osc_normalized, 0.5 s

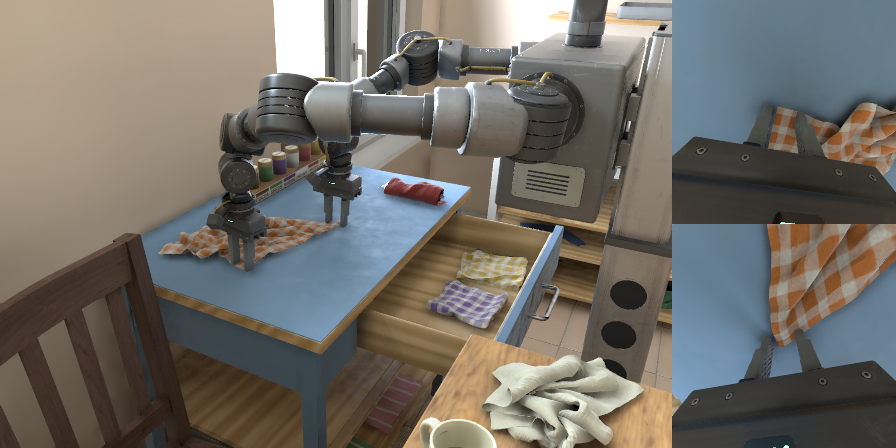R 550 37 773, 4 0 -100, 100 0 4, 32. L 619 323 773, 3 0 -100, 99 -16 3, 32. Base. Camera -115 1179 1385, 46 -78 -43, -87 -50 -1

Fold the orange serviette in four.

[0.017, 0.004, -0.003, 0.000, 0.000, 0.000, 0.69, 0.014, -0.002, 0.000, 0.002, -0.006, 0.000, 0.69, 0.000, 0.000, 0.000]
